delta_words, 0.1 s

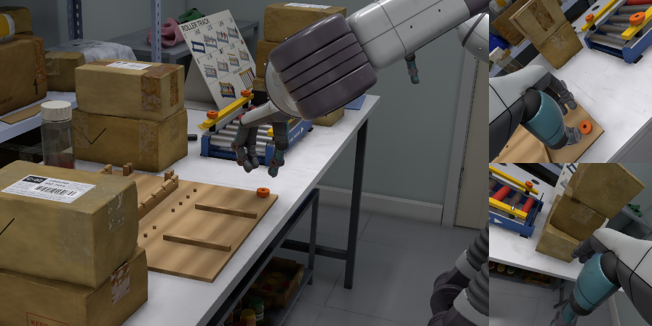R 447 450 2032, 0 100 0, -80 0 60, 119, tips 21 -14 152, 30 130 154, 6 130 155. L 55 532 1451, 0 100 0, 81 0 -59, 36, tips 21 -30 154, 34 -86 155, 9 -86 155. Base. Camera 617, 1 34 94, 100 -3 0

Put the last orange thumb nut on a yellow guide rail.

R down 1 away 1 tipaway 0t500500500i500500500m500500500 L left 1 down 18 near 3 tipaway 0 close 1t500500500i500500500m500500499 B500500500
